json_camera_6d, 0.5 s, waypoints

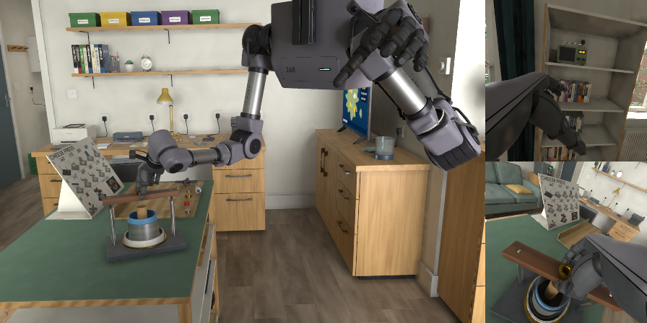R -336 107 1351, -23 96 17, -35 -24 90, 30, tips 15 24 124, 22 69 125, 5 69 125, -12 43 55, -28 41 51. L 161 -136 567, -65 70 -30, -23 20 95, 96, tips 15 12 123, 26 -105 124, 5 -106 125, -16 -106 122, -40 -102 103. Base. Camera 607, -2 -97 -24
{"right": {"position": [-0.336, 0.107, 1.351], "rotation": [-0.907, -0.149, -0.393, -0.352, -0.243, 0.904], "gripper": 0.030, "thumb": [0.015, 0.024, 0.124], "index": [0.022, 0.069, 0.125], "middle": [0.005, 0.069, 0.125], "ring": [-0.012, 0.043, 0.055], "little": [-0.028, 0.041, 0.051]}, "left": {"position": [0.161, -0.136, 0.567], "rotation": [-0.727, -0.686, -0.026, -0.226, 0.204, 0.953], "gripper": 0.096, "thumb": [0.015, 0.012, 0.123], "index": [0.026, -0.105, 0.124], "middle": [0.005, -0.106, 0.125], "ring": [-0.016, -0.106, 0.122], "little": [-0.040, -0.102, 0.103]}, "base": [0.000, 0.000, 0.000]}

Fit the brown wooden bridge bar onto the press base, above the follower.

{"right": {"position": [-0.335, 0.126, 1.355], "rotation": [-0.905, -0.158, -0.395, -0.354, -0.236, 0.905], "gripper": 0.015, "thumb": [0.017, 0.042, 0.119], "index": [0.022, 0.060, 0.123], "middle": [0.005, 0.060, 0.122], "ring": [-0.012, 0.043, 0.055], "little": [-0.028, 0.040, 0.051]}, "left": {"position": [0.161, -0.136, 0.566], "rotation": [-0.727, -0.686, -0.027, -0.227, 0.203, 0.953], "gripper": 0.096, "thumb": [0.015, 0.012, 0.123], "index": [0.026, -0.105, 0.124], "middle": [0.005, -0.106, 0.125], "ring": [-0.016, -0.106, 0.122], "little": [-0.040, -0.102, 0.103]}, "base": [0.000, 0.000, 0.000]}
